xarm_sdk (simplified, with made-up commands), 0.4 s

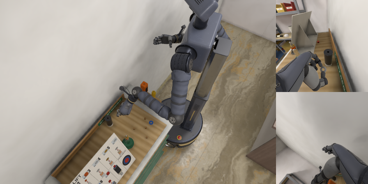R 265 -57 379, -5 96 28, 99 1 15, 96, tips 15 -12 123, 21 106 124, 4 106 125, -13 107 122, -28 104 102. L 398 444 123, 49 4 -87, 9 -100 0, 9, tips 18 -29 107, 18 -61 108, 6 -44 66, -10 -41 59, -21 -41 53. Camera -21 972 1500, 22 -46 -86, -92 -40 -2
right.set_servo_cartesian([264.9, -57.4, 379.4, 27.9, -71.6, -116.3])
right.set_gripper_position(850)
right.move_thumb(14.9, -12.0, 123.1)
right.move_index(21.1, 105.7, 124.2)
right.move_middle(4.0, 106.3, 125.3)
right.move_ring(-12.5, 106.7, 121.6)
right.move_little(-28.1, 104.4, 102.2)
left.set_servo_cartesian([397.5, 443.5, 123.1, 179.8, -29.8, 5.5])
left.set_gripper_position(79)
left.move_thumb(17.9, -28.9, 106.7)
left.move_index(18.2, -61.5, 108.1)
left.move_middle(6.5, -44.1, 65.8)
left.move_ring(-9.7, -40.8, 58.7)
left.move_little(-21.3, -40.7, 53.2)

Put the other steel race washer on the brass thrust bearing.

right.set_servo_cartesian([265.1, -57.7, 379.2, 27.8, -71.7, -116.3])
left.set_servo_cartesian([344.4, 491.9, 156.7, 180.1, -29.6, 23.5])
left.set_gripper_position(0)
left.move_thumb(18.0, -32.7, 104.7)
left.move_index(19.1, -54.7, 104.1)
left.move_middle(6.5, -45.1, 63.8)
left.move_ring(-10.5, -41.6, 57.0)
left.move_little(-21.3, -41.7, 51.2)
